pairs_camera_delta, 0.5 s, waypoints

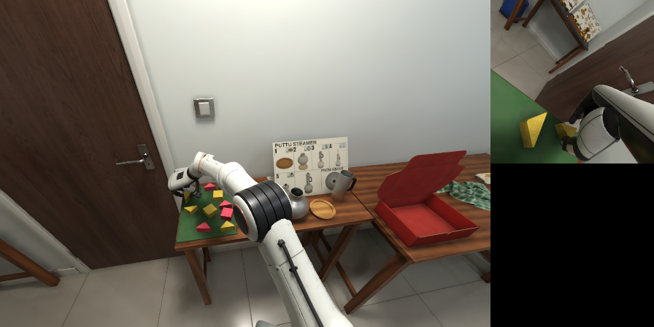R -305 160 915, -3 56 83, -100 -2 -2, 16, tips 22 40 176, 22 92 178, 9 61 105, -14 57 94, -30 55 85. Camera 1521, 0 -81 -59

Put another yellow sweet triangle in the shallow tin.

position x=+0 y=+5 z=+4 rotation rx=+0.1 ry=-0.1 rz=+0.1 grip=-10 thumb thumb_x=+0 thumb_y=+7 thumb_z=-1 index index_x=+1 index_y=-7 index_z=+0 middle middle_x=+0 middle_y=+0 middle_z=+0 ring ring_x=+0 ring_y=+0 ring_z=-1 little little_x=+0 little_y=+0 little_z=-1
